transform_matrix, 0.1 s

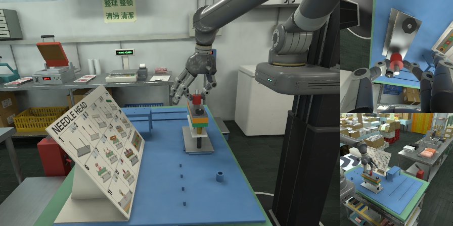R 438 57 214, 9 -20 -98, 96 27 3, 28, tips 0 -27 175, 30 98 175, 0 25 177, -30 97 175. Base. Camera 541 902 458, 1 -94 -35, -100 0 -3
matrix: -0.258 0.962 0.087 0.438 0.942 0.270 -0.198 0.057 -0.214 0.031 -0.976 0.214; gripper: 0.028; thumb: 0.000 -0.027 0.175; index: 0.030 0.098 0.175; middle: 0.000 0.025 0.177; ring: -0.030 0.097 0.175
base: 0.000 0.000 0.000

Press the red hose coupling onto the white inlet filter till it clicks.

matrix: -0.259 0.962 0.086 0.438 0.942 0.271 -0.197 0.057 -0.213 0.030 -0.977 0.203; gripper: 0.013; thumb: 0.000 -0.005 0.167; index: 0.030 0.097 0.175; middle: 0.000 -0.011 0.161; ring: -0.030 0.095 0.176
